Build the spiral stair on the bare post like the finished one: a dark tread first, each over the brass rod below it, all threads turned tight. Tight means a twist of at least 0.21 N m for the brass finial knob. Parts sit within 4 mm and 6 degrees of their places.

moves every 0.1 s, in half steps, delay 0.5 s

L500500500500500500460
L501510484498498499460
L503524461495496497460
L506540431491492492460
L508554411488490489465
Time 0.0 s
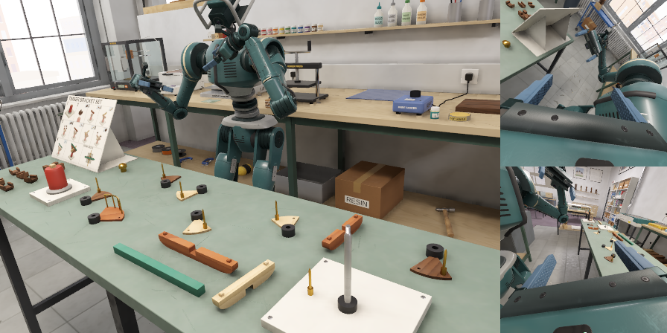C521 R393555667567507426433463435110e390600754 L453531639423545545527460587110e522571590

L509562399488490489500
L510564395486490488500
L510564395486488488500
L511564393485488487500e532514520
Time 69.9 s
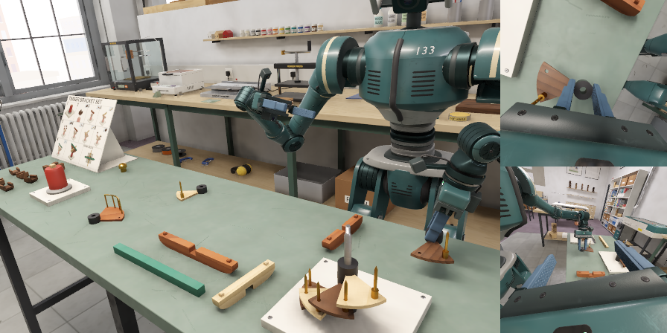C521 R526555491565507424431463437110e526600578 L582608415474596513544500590032e668568411

L443454460499462502500
L444454458499462502500
L445452460500460500500
L445452460500460500500
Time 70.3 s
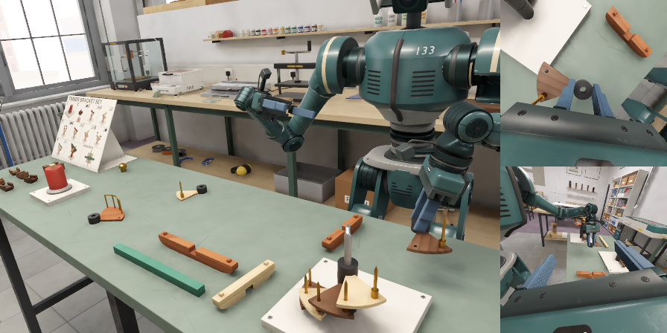C521 R526555491565507424431463437110e526600578 L570597407471596506517499599032e656567408

L445452460500460500500
L444454461499462502500
L444452461499462502500
L449454462499462502500
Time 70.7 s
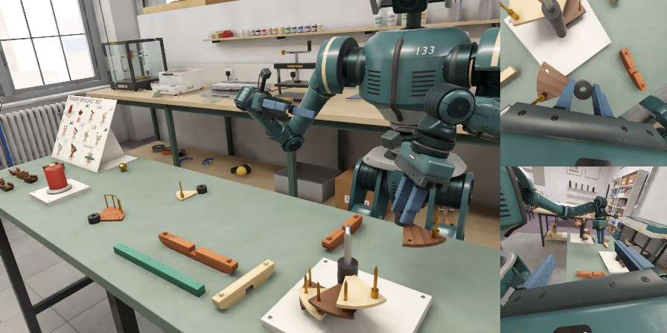C521 R526555491565507424431463437110e526600578 L558588398470595497489499599032e642562406

L458462469500468500500
L472476478498478499500
L484488489
L495494497499496502500
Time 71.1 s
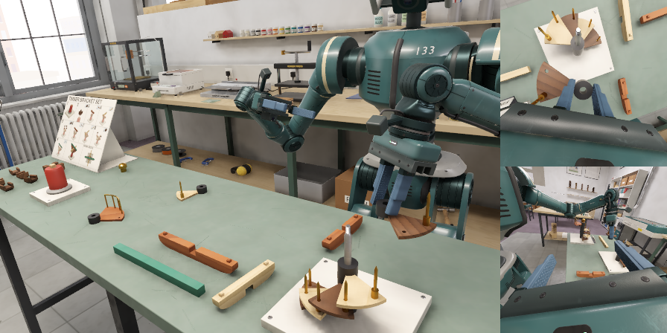C521 R526555491565507424431463437110e526600578 L547578390472595489461499592032e628555407

hold
hold
hold
hold
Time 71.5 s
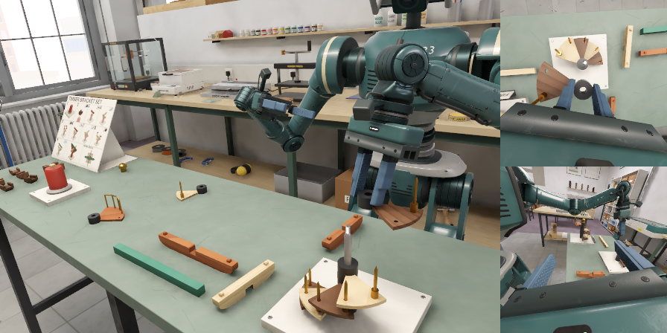C521 R526555491565507424431463437110e526600578 L539571384475595484444499583032e620549408

hold
L480506484
L458510469501502498500
L452516467
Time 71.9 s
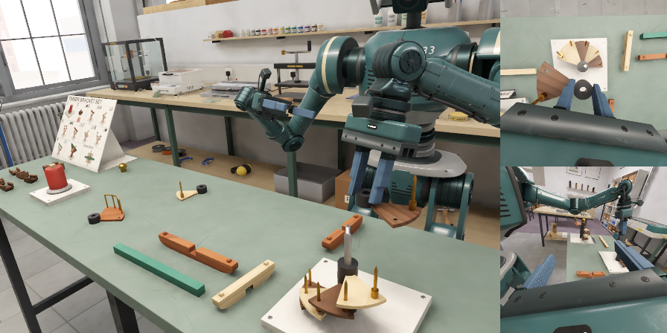C521 R526555491565507424431463437110e526600578 L539571384474595483443499582032e620549408

L462518474498500499500
L480524484
L493526493
L498534499
L500536500
L502538501
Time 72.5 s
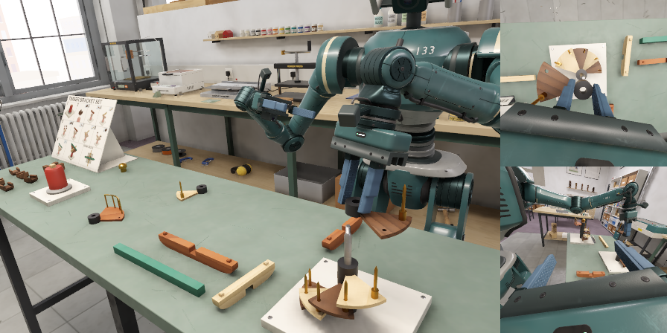C521 R526555491565507424431463437110e526600578 L531574378475596484444499583032e611545412

L500540500
L500548500e501532506
L500554500
L500548500
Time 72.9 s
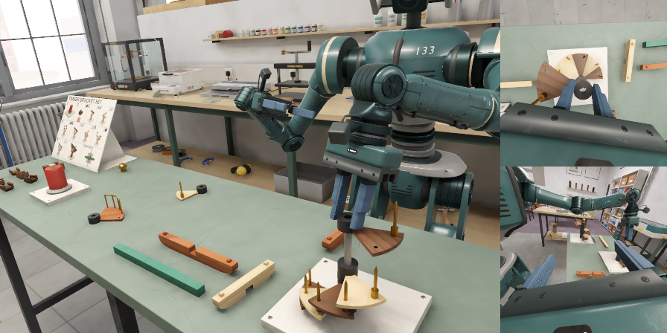C521 R526555491565507424431463437110e526600578 L530579377475595484443500582032e611548413

L500534500
L500518500
L500506500500500500518
L500500500
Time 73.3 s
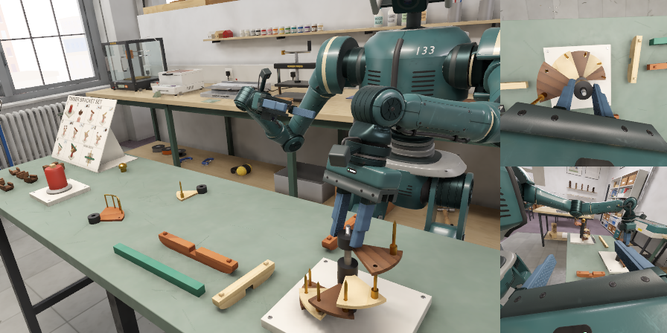C521 R526555491565507424431463437110e526600578 L530588377475595484443500582032e612554413

hold
hold
L499498502
hold
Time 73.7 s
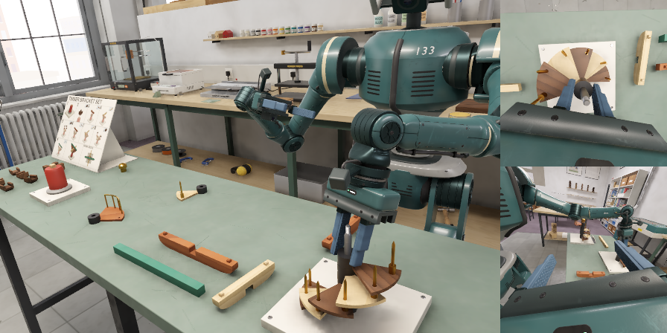C521 R526555491565507424431463437110e526600578 L530594377475595483443500582032e613556414

hold
hold
hold
L507474505500500500504
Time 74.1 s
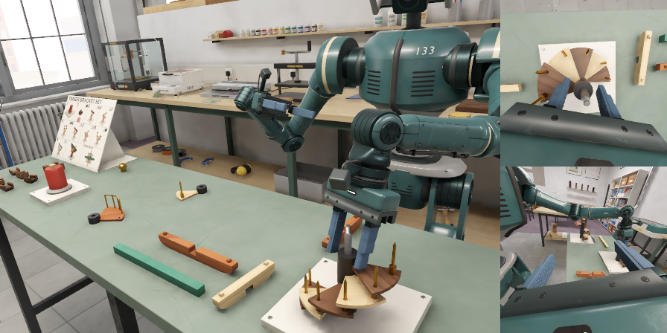C521 R526555491565507424431463437110e526600578 L530594378475595483443500582050e613556414

L515446510
L523416516500502500500
L525410527500506500500
L515434552502518501500
L504474576500530500500
L494512589500538500500
